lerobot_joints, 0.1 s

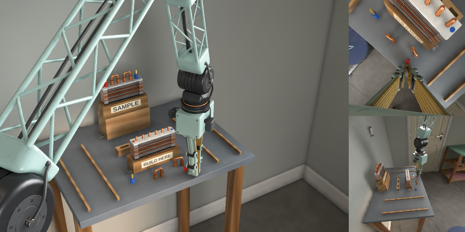R joints 58 56 107 0 17 87, 427 -630 825, 0 0 -100, 57 -82 0, 7. Torso joints 245. Base. Camera -597 18 1795, 74 -41 -53, -49 -87 -1
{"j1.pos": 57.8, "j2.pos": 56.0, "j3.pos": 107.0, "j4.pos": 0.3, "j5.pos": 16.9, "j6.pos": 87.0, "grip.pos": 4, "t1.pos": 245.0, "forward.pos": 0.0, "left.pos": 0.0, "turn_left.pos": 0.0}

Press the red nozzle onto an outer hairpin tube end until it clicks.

{"j1.pos": 57.0, "j2.pos": 54.8, "j3.pos": 106.9, "j4.pos": -4.3, "j5.pos": 19.0, "j6.pos": 91.9, "grip.pos": 0, "t1.pos": 245.1, "forward.pos": -0.2, "left.pos": 0.0, "turn_left.pos": 0.0}
